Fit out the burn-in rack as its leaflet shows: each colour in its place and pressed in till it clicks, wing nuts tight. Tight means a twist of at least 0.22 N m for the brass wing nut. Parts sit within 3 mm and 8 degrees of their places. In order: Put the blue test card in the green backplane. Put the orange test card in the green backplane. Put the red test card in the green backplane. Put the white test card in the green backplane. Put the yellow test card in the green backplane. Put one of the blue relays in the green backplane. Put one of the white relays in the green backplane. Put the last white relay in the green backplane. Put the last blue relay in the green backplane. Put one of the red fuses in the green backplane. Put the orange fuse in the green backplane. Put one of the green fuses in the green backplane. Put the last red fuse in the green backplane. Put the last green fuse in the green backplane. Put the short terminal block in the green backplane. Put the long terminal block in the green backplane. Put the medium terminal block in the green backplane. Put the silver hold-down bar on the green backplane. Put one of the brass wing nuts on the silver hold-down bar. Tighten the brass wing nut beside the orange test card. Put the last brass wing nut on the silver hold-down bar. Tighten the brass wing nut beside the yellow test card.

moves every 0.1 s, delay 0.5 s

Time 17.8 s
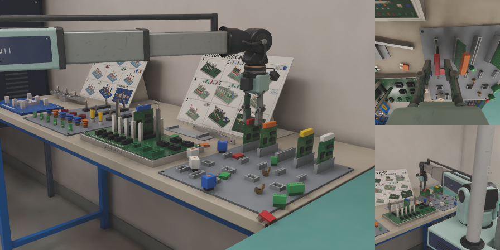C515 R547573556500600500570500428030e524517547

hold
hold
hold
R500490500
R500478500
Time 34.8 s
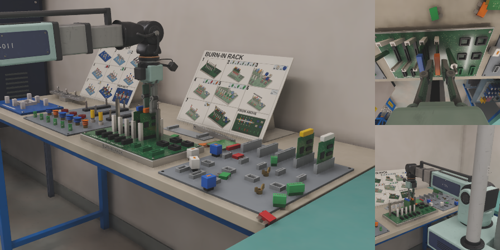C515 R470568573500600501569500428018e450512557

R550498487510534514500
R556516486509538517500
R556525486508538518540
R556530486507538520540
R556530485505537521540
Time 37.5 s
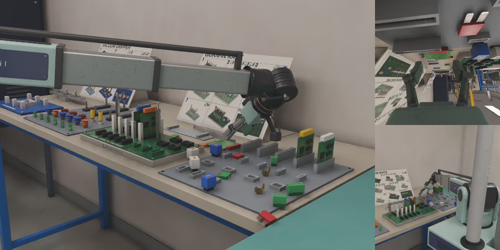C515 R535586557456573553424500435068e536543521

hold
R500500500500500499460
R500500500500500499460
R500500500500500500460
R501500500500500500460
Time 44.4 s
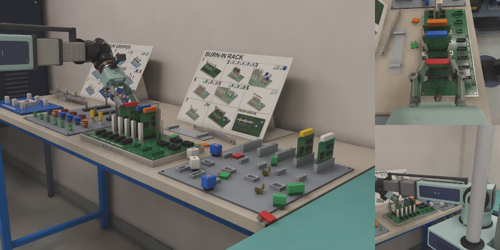C515 R449569595550570449429500430051e410528602

hold
R500494499
R500484500
R503470498500499501500
R508458495499498503500
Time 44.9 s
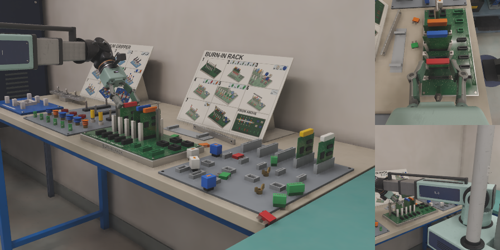C515 R449569596550570450429501430056e410527602

R521460487499496506500
R537474478498492510500
R550490471498489513500
R555500467498486514500
R556503467499486514474
R556505467499485514500
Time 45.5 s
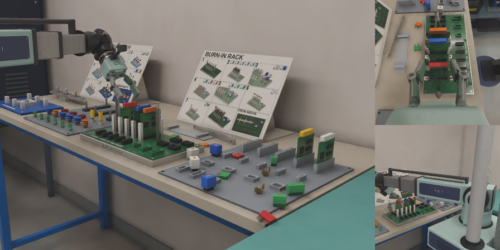C515 R451558594549572450430499429056e413516600

R556505467499485513500
R556505467499485513500
R556505467500485513500
R556505467500485513500
R556505467501484512500
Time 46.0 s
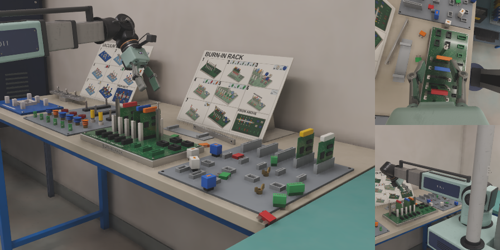C515 R473554581542580457446484417056e437510584

R556505467501484511500
R556505466501483511500
R556505467501483511500
R556505467502483511500
R556505467502483511500
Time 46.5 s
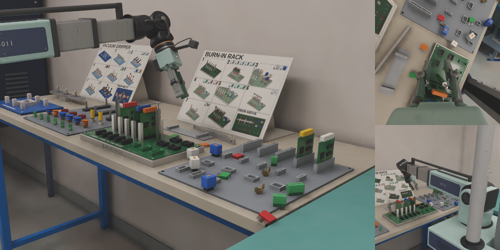C515 R499557566533588466472474408030e464508568

R557505466502483510500
R556505467502483510500
R556505467503483509500
R556505467504483509500
R556505467504482509500
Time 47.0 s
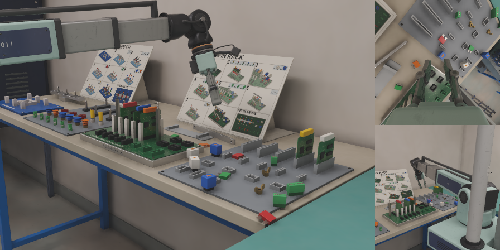C515 R525559551524594476502474403030e492507551

R556505467504482509500
R556505467504482508500
R556505467505482508500
R555505467505482507500
R554505468506483507500
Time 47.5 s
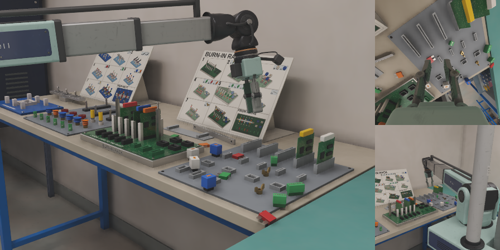C515 R550561536514598485531482407030e522507534

R547504472505485505500
R537503478504488504500
R524502486503492502500
hold
hold
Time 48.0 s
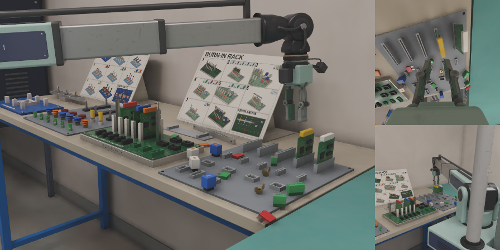C515 R576564521504600495558494419030e552508517

R500499500
hold
hold
R500509499499500500500
R499517499
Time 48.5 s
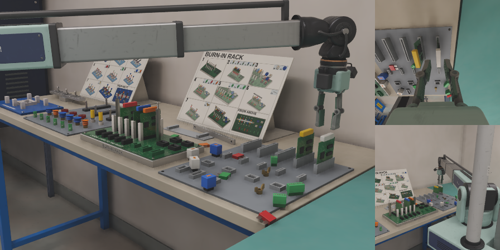C515 R589565513499600501569502428030e564509509

R499523499499501500500
R500521500
R500514500499500500500
hold
hold
hold
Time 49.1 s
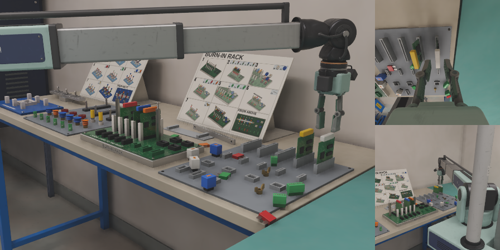C515 R589568513499600500569501428030e564513509

R500500500500500500470
hold
hold
hold
hold
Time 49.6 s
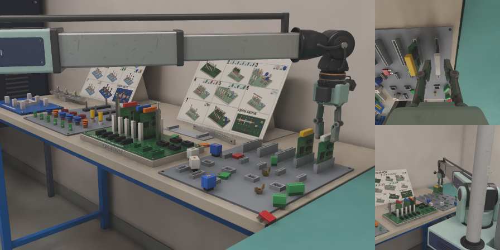C515 R589573513499600499569500428030e564516510

hold
hold
hold
R500489500
R500477500
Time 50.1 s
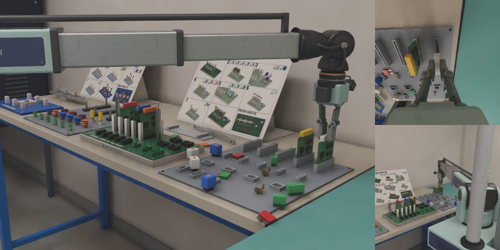C515 R589573513499600499569500428011e564516510

R499462500
R498454501
R493447504
R485443509
R472449516
R460459522
R451474527
R446484530
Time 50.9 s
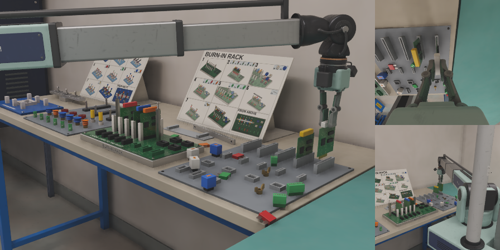C515 R588559513500600499569500428011e563502510

R444491531
R443494532
R443495532
R443495532
R443495532
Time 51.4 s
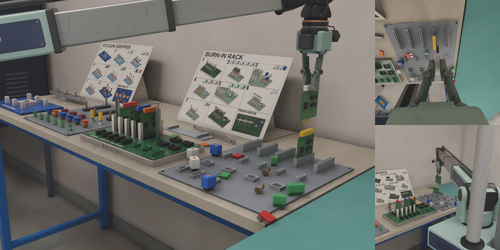C515 R572540522500600499569500428011e546487519

R443495532501500500500
R443495532
R444495531
R444495532
R443495532
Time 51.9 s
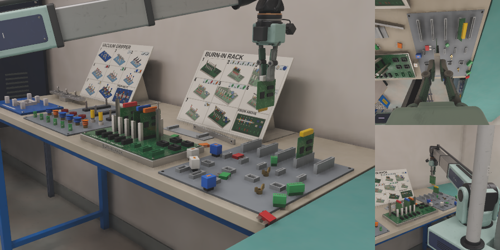C515 R547537536500600499569500428011e521485531

R443495532
R443495531
R443495532
R443495532
R443495532
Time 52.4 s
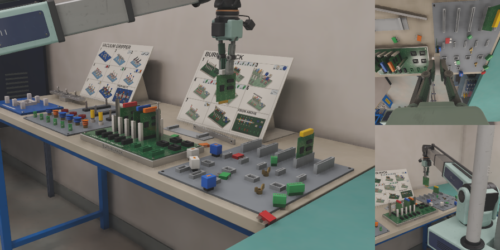C515 R521535551500600500569500428011e496483543

R443495532
R444496532
R444497531
R446502530
R449510528500499500500
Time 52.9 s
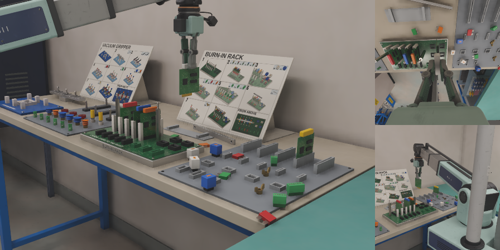C515 R495533566500600500569500428011e471482554

R458523524
R467534518
R479541512
R488544507
R495539503
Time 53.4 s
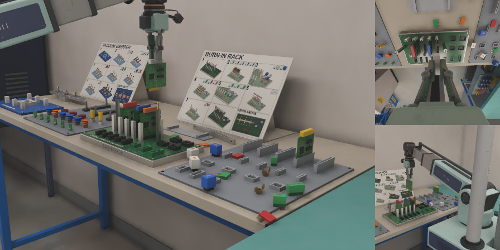C515 R469532580500600500569500428011e449482565

R498532501
R499519500
hold
hold
hold
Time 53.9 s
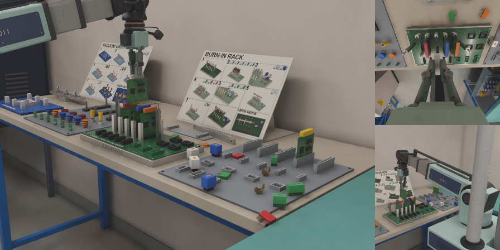C515 R457548587500600499570499428011e440497569

R501500500
R501501499
R501502499
R500503499
R500506500
R500510500
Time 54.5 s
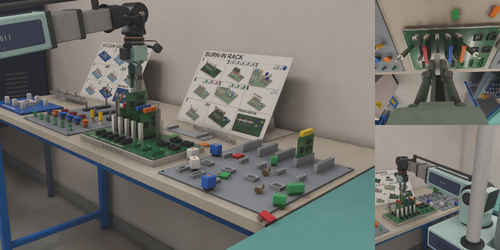C515 R457555587500600500570500428011e439501569

R500515500
R500520500
R501522500500501499500
R501522500
R500519501
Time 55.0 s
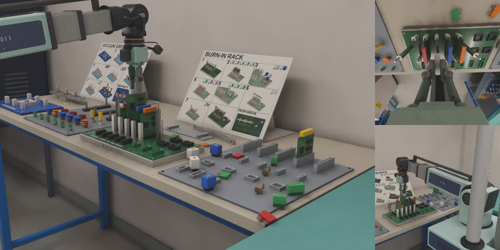C515 R457557586500600500570500428011e440503569

R501515501
R501513501
R501513500
R501512500
hold
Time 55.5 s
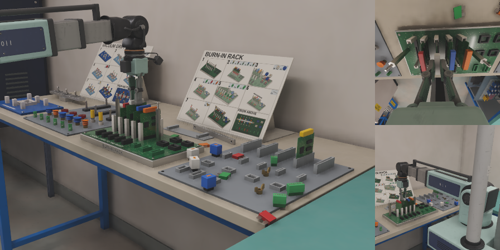C515 R457566586500600499569499428011e439511569

hold
R500503500
R500499500
R500498500
hold
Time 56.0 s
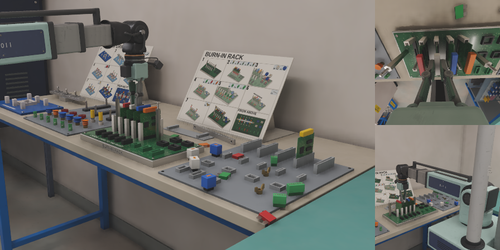C515 R457569586501600500569499428011e440513569

hold
R500498500500500500510
R500498500500500500507
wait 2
R500494500
R500483500
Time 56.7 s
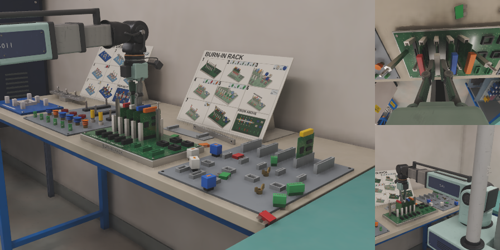C515 R457568586501600499569499428011e439513569

R509474496
R524472488
R540478479
R552489473
R558498470500500500512
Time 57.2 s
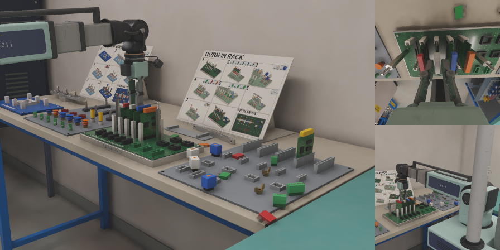C515 R457566586501600499569499428018e439510569

R561502469
R561503469500500500500
R560502469
R560503469500500500500
R560503469
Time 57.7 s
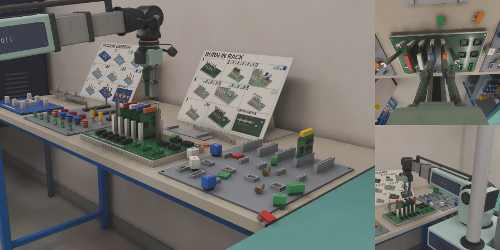C515 R475557577500600500569500428018e455503562

R561503469
R561502469500500500500
R561502468
R560503468
R560503469
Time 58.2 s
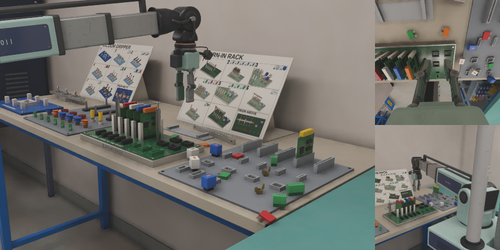C515 R502559563500600500569500428030e481504551

R560502469
R561502469500500500500
R561502469
R560502469
R560502468
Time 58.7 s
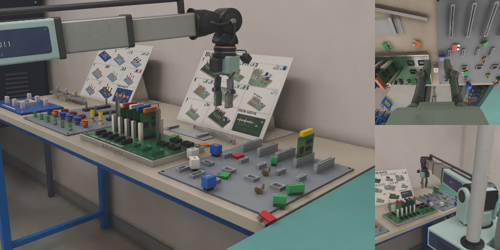C515 R530560549499600500569501428030e507505540

R559502469500500500500
R558503470
R550506475
R535511482
R520511489
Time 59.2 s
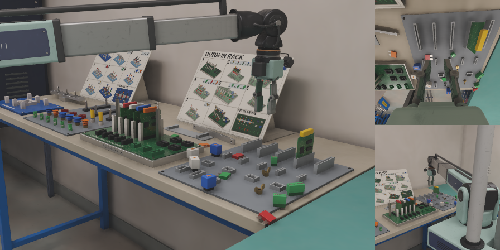C515 R558561535499600501569501428030e534506528

R508507495
hold
R500500500
hold
hold
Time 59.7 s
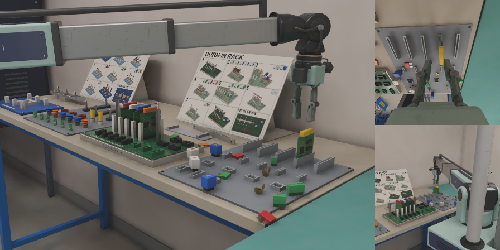C515 R578564524498600501569502428030e554508519

R500509500
R500518500
R500524500
R500522500
R499514500500500499500
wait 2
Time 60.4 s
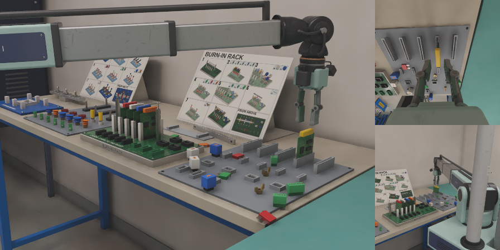C515 R578566524499600501569501428030e554511519

R500500500
R501500500500500500470
hold
hold
hold
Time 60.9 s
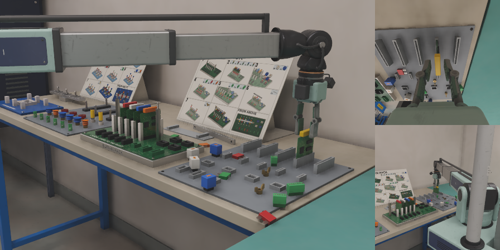C515 R578573524499600501569501428030e554517519

hold
hold
hold
hold
R500489500
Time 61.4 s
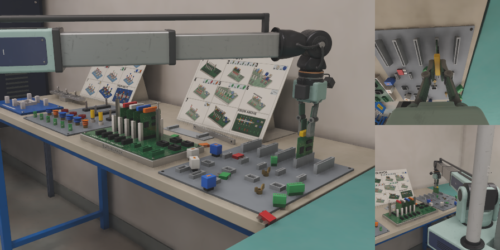C515 R578573524499600501569501428011e554517519

R500476500
R499460500
R497451501
R491444505
R482443510
R468450518
R456463525
R447478530
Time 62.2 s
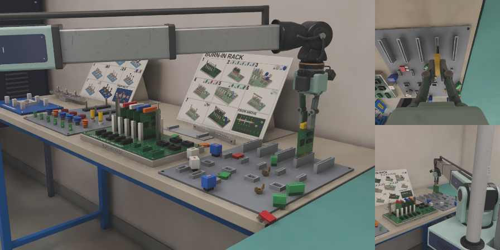C515 R578564524500600501569501428011e554506519

R443489532
R441495533
R441497534
R441497534
R441498534
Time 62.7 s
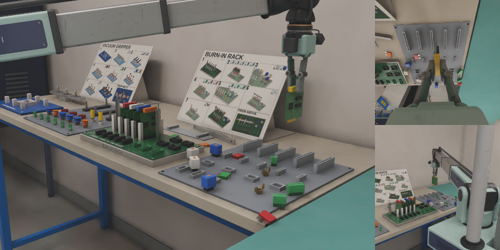C515 R566542531500600501569501428011e539488526

R440498534
R440498533500500500500
R441498533
R441498533
R441497534
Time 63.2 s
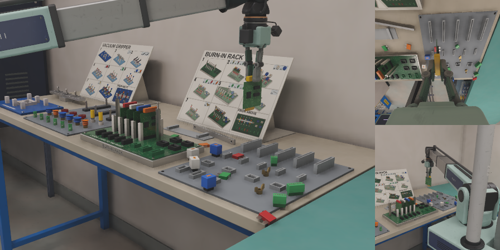C515 R539539546500600500569500428011e513487539

R441497534
R441497534
R441498533
R441498533
R441498533500500500500
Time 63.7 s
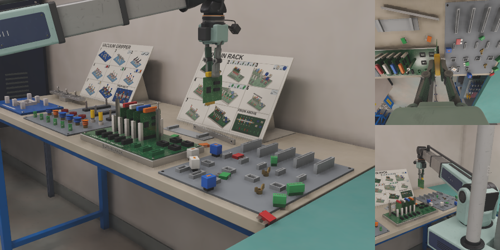C515 R512538562500600500569500428011e487487552

R441497534
R441497534
R441498533
R442500533
R445507531
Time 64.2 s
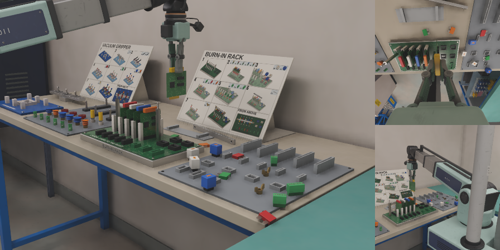C515 R485537577500600500569500428011e462486564

R451517528
R463531520
R476540513
R489540506
R496533503
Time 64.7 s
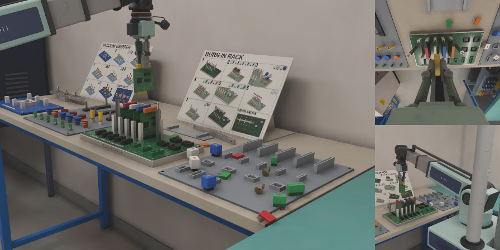C515 R458537592501600500569499428011e438486576

R499520501
R500509500
hold
hold
hold
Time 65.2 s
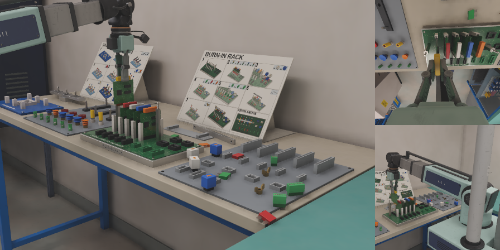C515 R445551599500600500569500428011e429499580

R501502499
R501503499499499500500
R501504499
R500505500
R500508500
R500514500
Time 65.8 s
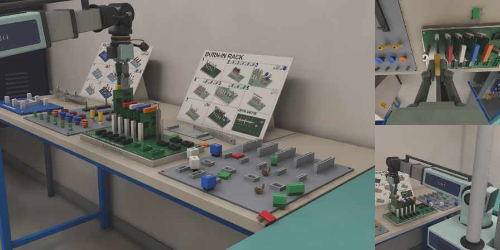C515 R445555600500600500569500428011e429502580

R500519500
R500522499
R500523499
R500520499
R500516500
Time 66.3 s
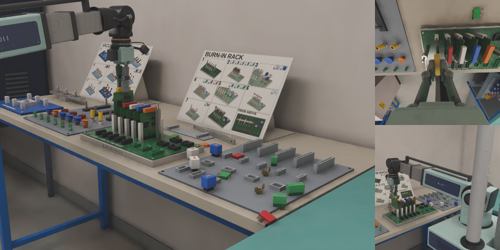C515 R445558599500600499570499428011e429504580

R500513500
R501513500
R501512500
hold
hold
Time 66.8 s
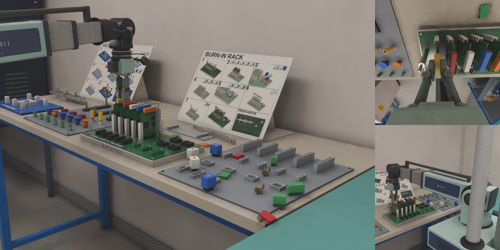C515 R445567599500600500570500428011e429512580

R501504500
R501499500
R501498500
hold
hold
R500498500500500499510
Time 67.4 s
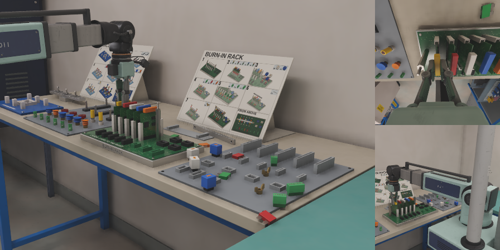C515 R445569599500600500570500428011e429513580

R500498500500500499507
hold
hold
R500498500
R500489500
R501477499
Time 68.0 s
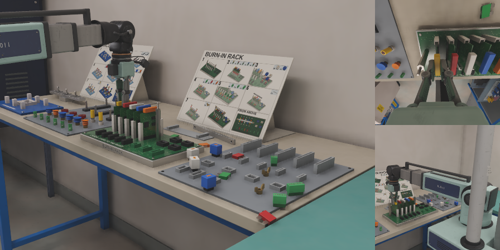C515 R445568599501600500570499428021e429513580

R504462497500498501500
R509453493500495500500
R522457483500487500500
R535469472499478500500
R545487464499472500500
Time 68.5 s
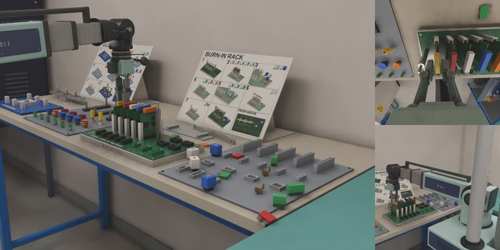C515 R445565599501600500570499428018e429509580

R550501461500470500522
R551508460500469500500
R551510460500469500500
R551511460499468499500
R551512460499468499500
